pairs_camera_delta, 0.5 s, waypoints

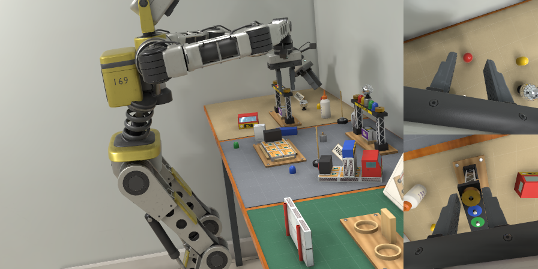R 297 -165 1809, 14 95 29, -99 16 -5, 32. L 463 -199 2083, 62 79 -5, -47 31 -83, 40. Base. Camera 542, -14 -95 -29

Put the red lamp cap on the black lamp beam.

R: position x=-1 y=-1 z=-1 rotation rx=-7.5 ry=-51.6 rz=-15.6 | base forward=+0 left=+0 turn_left=+0.0
